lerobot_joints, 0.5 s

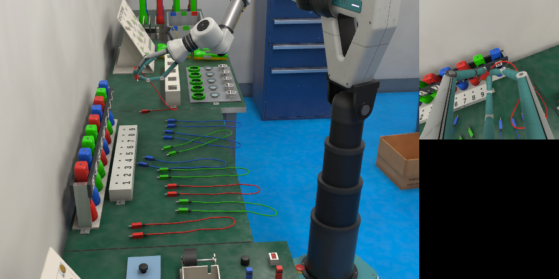R joints 66 103 -111 129 -14 -53 -109, 460 -573 219, 73 -43 -53, -68 -41 -61, 6, tips 0 -14 199, 6 3 197, -6 4 198. Torso joints 450. Base. Camera 1041 1111 863, -41 -79 -45, -89 46 0
{"j1.pos": 65.9, "j2.pos": 103.0, "j3.pos": -111.4, "j4.pos": 129.0, "j5.pos": -13.7, "j6.pos": -52.6, "j7.pos": -109.2, "grip.pos": 3, "thumb_x.pos": 0.0, "thumb_y.pos": -13.9, "thumb_z.pos": 198.9, "index_x.pos": 5.7, "index_y.pos": 3.3, "index_z.pos": 197.3, "middle_x.pos": -6.1, "middle_y.pos": 4.0, "middle_z.pos": 197.7, "t1.pos": 450.1, "forward.pos": 0.0, "left.pos": 0.0, "turn_left.pos": 0.0}

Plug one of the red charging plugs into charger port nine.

{"j1.pos": 58.8, "j2.pos": 86.9, "j3.pos": -115.3, "j4.pos": 117.3, "j5.pos": -28.4, "j6.pos": -63.0, "j7.pos": -136.2, "grip.pos": 4, "thumb_x.pos": 0.0, "thumb_y.pos": 7.1, "thumb_z.pos": 190.9, "index_x.pos": 0.7, "index_y.pos": -10.7, "index_z.pos": 192.3, "middle_x.pos": -0.1, "middle_y.pos": -11.0, "middle_z.pos": 192.7, "t1.pos": 450.1, "forward.pos": 0.0, "left.pos": 0.1, "turn_left.pos": 0.0}
